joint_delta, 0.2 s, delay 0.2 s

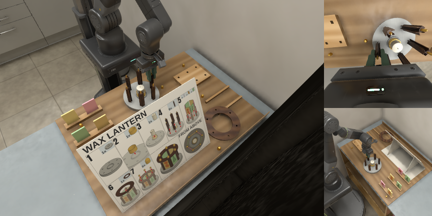R joints -10 26 107 0 46 10, 438 -1 112, 0 0 -100, 0 -100 0, 15. Torso joints 462. Base. Camera 944 -339 760, -44 35 -83, 61 79 1

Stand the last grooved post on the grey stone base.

R500501499500501500515
